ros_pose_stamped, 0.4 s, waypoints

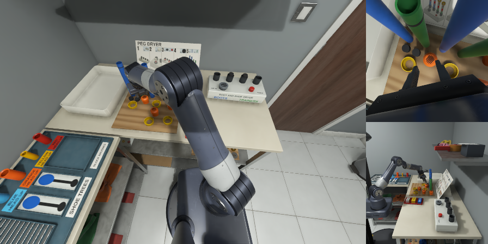R 580 404 104, 37 18 -91, 46 -89 1, 45. Base. Head 0 56. Camera 12 155 643, 56 0 -83, 0 -100 0
pose: {position: {x: 0.5803, y: 0.4042, z: 0.1036}, orientation: {x: -0.950, y: -0.231, z: -0.206, w: 0.046}}
gripper: {position: 0.0447}
base: {forward: 0.0000, left: 0.0000, turn_left: 0.000}
head: {pan: 0.000, tilt: 0.978}

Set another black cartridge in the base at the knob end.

pose: {position: {x: 0.6077, y: 0.4977, z: 0.0935}, orientation: {x: -0.939, y: -0.268, z: -0.209, w: 0.060}}
base: {forward: -0.0001, left: -0.0001, turn_left: 0.000}
